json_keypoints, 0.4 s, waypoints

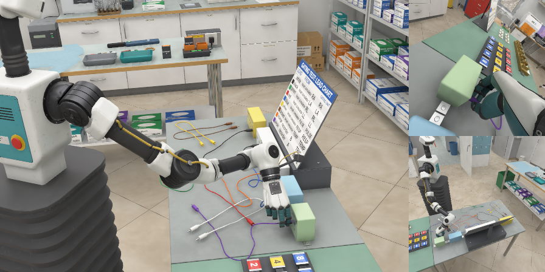R 281 -672 39, 5 -10 -99, -89 -46 0, 5, tips 13 37 124, 23 58 126, 4 55 126, -10 41 57, -21 40 52. Base. Camera -943 -974 969, 82 37 -44, 39 -92 -6
{"arm": {"points": [275.0, -660.5, 158.1, 291.7, -666.3, 38.7, 269.5, -677.9, 38.8], "thumb": [12.6, 36.6, 123.7], "index": [23.4, 58.2, 125.8], "middle": [4.0, 55.2, 125.6], "ring": [-9.6, 41.5, 56.9], "little": [-21.4, 40.0, 51.7]}, "base": [0.0, 0.0, 0.000]}

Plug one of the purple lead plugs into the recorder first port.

{"arm": {"points": [282.5, -667.6, 158.7, 297.6, -675.1, 39.5, 279.9, -684.5, 39.5], "thumb": [18.2, 66.6, 109.7], "index": [20.7, 41.7, 119.2], "middle": [4.9, 39.8, 117.2], "ring": [-10.6, 42.5, 56.0], "little": [-21.2, 40.5, 51.1]}, "base": [0.2, -0.2, 0.000]}
